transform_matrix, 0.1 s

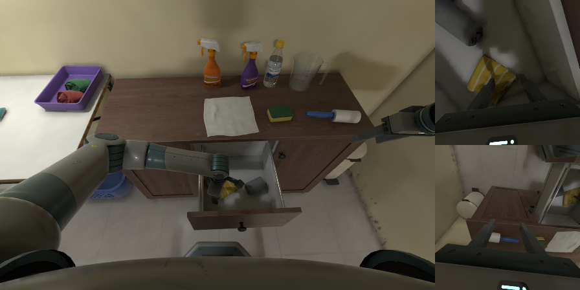R 486 -488 940, 36 6 -93, -2 100 6, 70. L 424 -5 611, 0 0 -100, -95 31 0, 72. Base. Head 0 56. Camera 125 -3 1443, 56 0 -83, 0 -100 0
right matrix: -0.932 -0.018 0.361 0.486 0.006 0.998 0.064 -0.488 -0.361 0.062 -0.930 0.940; gripper: 0.070
left matrix: -0.306 -0.952 0.002 0.424 -0.952 0.306 0.001 -0.005 -0.002 -0.001 -1.000 0.611; gripper: 0.072
base: 0.000 0.000 0.000
head: 0.000 0.977

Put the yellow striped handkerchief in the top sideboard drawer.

right matrix: -0.933 -0.018 0.360 0.486 0.005 0.998 0.063 -0.488 -0.361 0.061 -0.931 0.940
left matrix: -0.331 -0.944 0.001 0.423 -0.944 0.331 0.002 -0.005 -0.002 0.000 -1.000 0.630
head: 0.003 0.975
